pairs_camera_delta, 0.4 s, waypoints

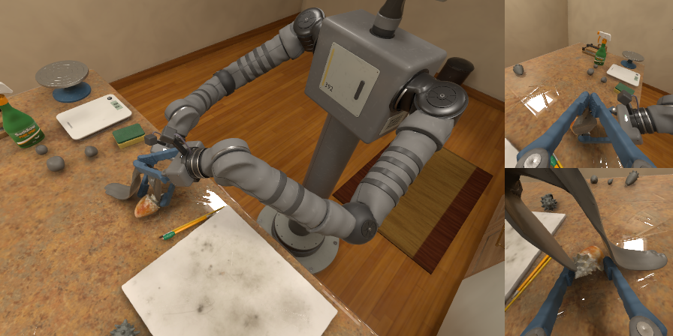R -286 84 787, -33 94 -1, -93 -32 18, 60. L -261 -10 643, -89 0 46, 32 -71 62, 0. Camera 1621, 7 -63 -77

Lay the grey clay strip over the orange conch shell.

R: position x=+0 y=+0 z=+0 grip=-18 | L: position x=+34 y=+45 z=+35 rotation rx=+0.1 ry=+0.5 rz=+0.2 grip=-1
